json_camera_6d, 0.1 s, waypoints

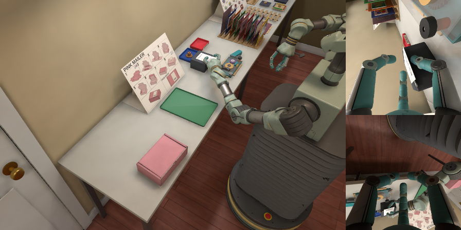R 597 -273 1481, -29 79 54, -73 18 -66, 22, tips 0 -19 147, 16 10 147, -16 9 147. L 254 -368 1680, -4 -60 80, 31 76 58, 38, tips 0 27 147, 23 -13 147, -24 -14 146. Base. Camera 1105, 0 -66 -75
{"right": {"position": [0.597, -0.273, 1.481], "rotation": [0.620, 0.585, -0.523, -0.729, 0.184, -0.660], "gripper": 0.022, "thumb": [0.000, -0.019, 0.147], "index": [0.016, 0.010, 0.147], "middle": [-0.016, 0.009, 0.147]}, "left": {"position": [0.254, -0.368, 1.680], "rotation": [0.950, -0.270, -0.154, 0.308, 0.756, 0.578], "gripper": 0.038, "thumb": [0.000, 0.027, 0.147], "index": [0.023, -0.013, 0.147], "middle": [-0.024, -0.014, 0.146]}, "base": [0.000, 0.000, 0.000]}

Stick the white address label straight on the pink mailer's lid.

{"right": {"position": [0.597, -0.273, 1.481], "rotation": [0.628, 0.580, -0.518, -0.725, 0.196, -0.660], "gripper": 0.021, "thumb": [0.000, -0.019, 0.147], "index": [0.016, 0.009, 0.147], "middle": [-0.016, 0.009, 0.147]}, "left": {"position": [0.255, -0.366, 1.681], "rotation": [0.952, -0.260, -0.161, 0.305, 0.762, 0.571], "gripper": 0.026, "thumb": [0.000, 0.020, 0.147], "index": [0.017, -0.010, 0.147], "middle": [-0.019, -0.011, 0.146]}, "base": [0.000, 0.000, 0.000]}
